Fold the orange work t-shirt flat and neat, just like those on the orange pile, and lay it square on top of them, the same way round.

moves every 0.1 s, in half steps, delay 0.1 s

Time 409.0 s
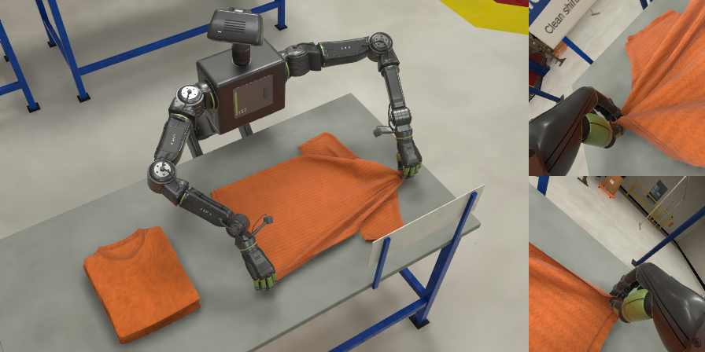C550 R501926492510598486557483420000t517544622i521557626m504556625r488552622l472554609e416864554 L628925608500600500465500594000t517457622i521442625m504444625r487447622l472445609e606850700

R500496496i500505500r500509500l500506500 L500498502m500494500r500491500l501493500
R502496496t499485502i500510501m500509501r500510500l500508500 Lt499513501i500491500m500493500r500491500l500492500
Rt500492500i500505500l500507500 L500496502r500493500l500493500
R502496498t500494500i500506500m500506500r500507500l500509500 Lt500506500i500494500m500494500r500493500l500492500
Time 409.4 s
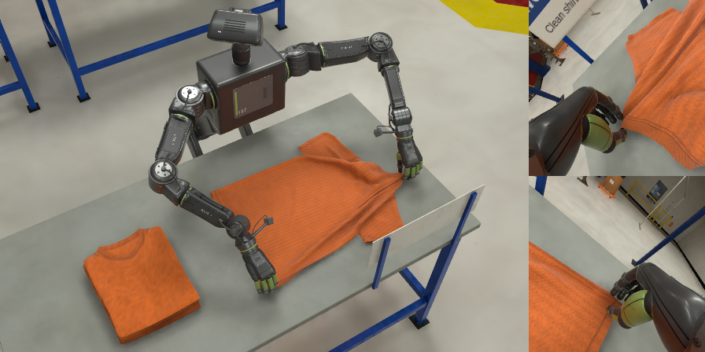C550 R501926491510598486557483420020t515530624i521564625m504564625r488563621l472564610e417864553 L628925608500600500465500594020t515470624i521436625m504435625r487436621l473435610e606850701

R502498496t500496500i500504500m500504500r500505500l500506500 Lt500505500i500495500m500495500r500494500l500493500
R502498496t500496500i500505500m500505500r500505500l500506500 Lt500504500i500496500m500495500r500495500l500495500
R502496498t500496500r500504500 L500496502t500503500i500497500r500497500
R500492500500498500500 L500494502
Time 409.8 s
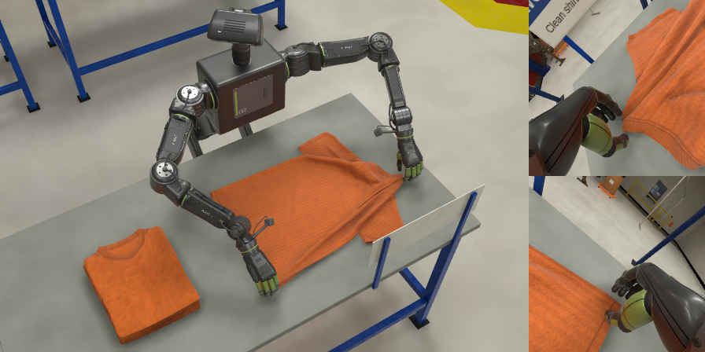C550 R502926489510598486557483420035t515522624i521572625m504572625r487572621l472574610e418864553 L629925608500600500465500594035t514478624i521428625m504428625r487427621l473425610e606850701

R498488500500496500500 L500488502l500499500
R498482500502492502500 L498480500500498500500
R496474502502488504500i500501500m500501500l500501500 L494472500500496500500t501501500i500499500m500499500r500499500l500499500
R494464506502484504500e496474498 L490464499500494500500
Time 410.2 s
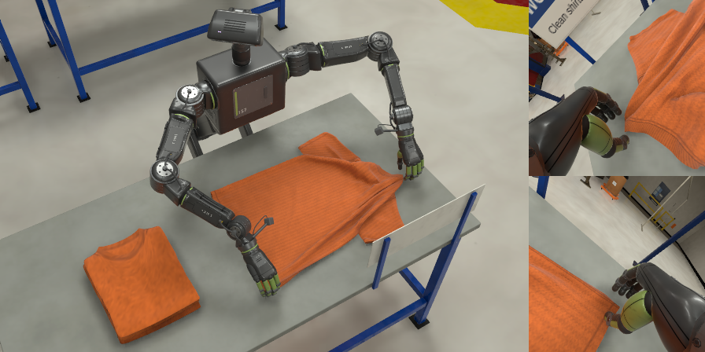C550 R502924489509599487560484421038t515520624i521573625m504573625r487574622l472575610e418862553 L629923608500600500464500593037t514479624i521427625m504427625r487427621l472425610e606850701

R491460513504482504500t500499500r500501500e492472499 L486458497500494500500t500502500l500499500
R487456521504480504500 L479456493500494500500
R482456527504478506500 L471456490502492500500
R478456534504478506500 L463458487500492500500
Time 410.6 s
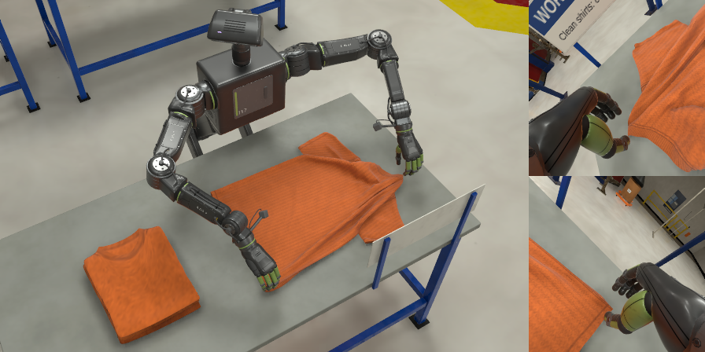C550 R500916492508599491570488430039t515520624i521574625m504574625r487575622l472576610e415857553 L626915607500600500460500592039t515480624i521426625m504426625r487426621l472424610e605849703

R475460542506480506500i500501500m500501500l500501500 L457460483500494500500i500499500m500499500r500499500l500499500
R472462550506480506500 L449462482500494500500
R466462557504478506500t500499500i500501500r500501500 L442464478500494500500r500499500e502476476
R462464563504478506500 L438468476502494500500
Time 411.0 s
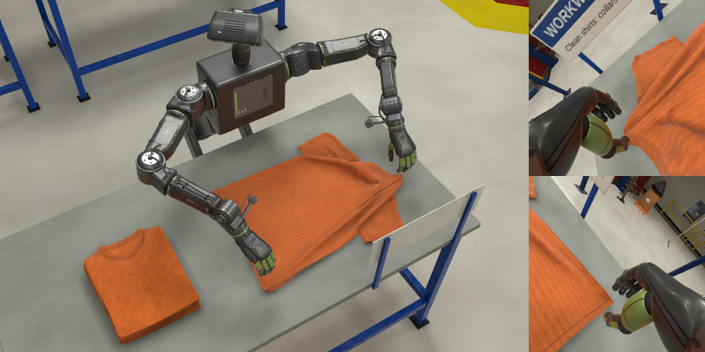C550 R495907501505600495581494442040t515520624i521574625m504575625r487575622l472577610e408853555 L617906603500600499455500589040t515481624i521426625m504426625r487425621l472423610e605846701

R461468565504480506500 L436470474500494500500
R464474559504484506500 L440478478500494500500
R472480550504488504500t501499500i500501500m500501500r500501500l500501500 L451482483500496500500t500501500i500499500m500499500r500499500l500499500
R480488535504492502500 L467486488500498500500
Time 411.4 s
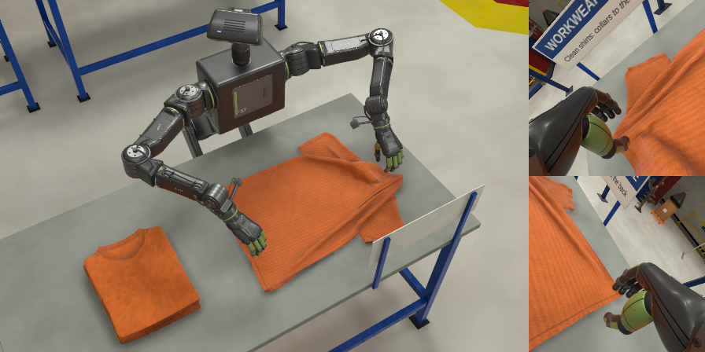C550 R487900515501600498589498454041t514519624i521575625m504575625r487576622l472577610e397851560 L604901598500600500451500587040t515481624i521425625m504425625r487425621l472423610e606841694

R488490523502494502500 L479492493500498500500
R495494510 L490496497
R498498504
R498498502
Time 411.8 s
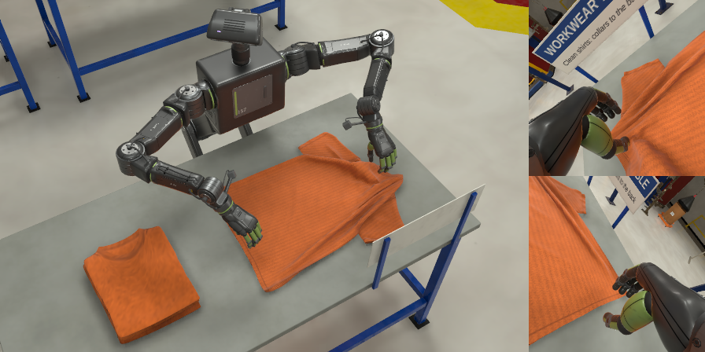C550 R484898520500600500591500459043t515518624i521576625m504576625r487576622l472578610e394851562 L598899596500600500449500586042t515482624i521425625m504424625r487424621l472422610e606840691

hold
hold
hold
B497500500
B489500500
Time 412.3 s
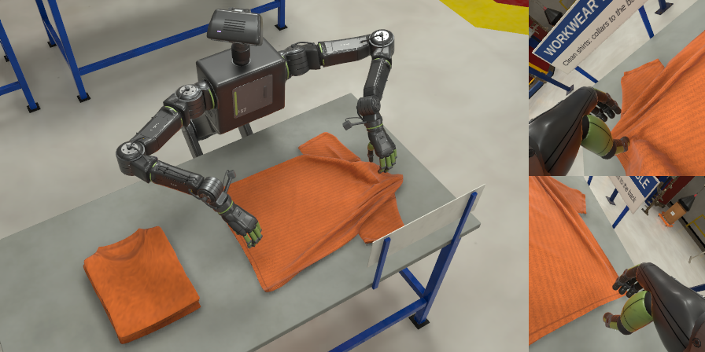C550 R484899520500600500591500458043t515518624i521576625m504576625r487576622l472578610e393851562 L598899596500600500449500586042t515482624i521424625m504424625r487424621l472422610e606840691

B478500500
B467500500
B457500500
B448499500
